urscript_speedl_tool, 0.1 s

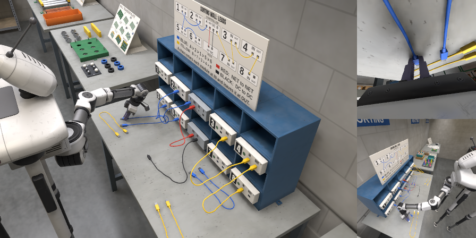R -324 1158 1479, -51 86 -4, 9 0 -100, 14. Base. Camera 1173, 0 62 78, 100 0 0

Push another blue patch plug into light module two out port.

speedl(in_tool([-0.091, 0.001, -0.080, 0.01, -0.01, 0.04]), a=5)
rq_move(255)
set_base([0.000, 0.000, 0.00])
